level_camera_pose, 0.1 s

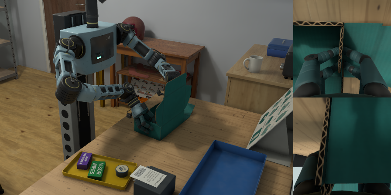R 42 752 1282, 59 70 -40, 57 0 82, 23, tips 18 -17 132, 19 22 132, -19 10 129, -19 -17 129. L 153 783 1477, 1 100 -1, 56 0 83, 0, tips 19 3 128, 19 -11 125, -19 -6 123, -19 8 123. Base. Camera 798, 1 42 91, 100 -3 0
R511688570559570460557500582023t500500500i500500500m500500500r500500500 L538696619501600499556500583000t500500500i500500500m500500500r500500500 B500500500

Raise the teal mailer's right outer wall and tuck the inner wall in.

R511688570559570459557500582008t500514497i500489498m500487495r500507500 L538698619500600500556500583000t501492496i500510496m500509496r500490496
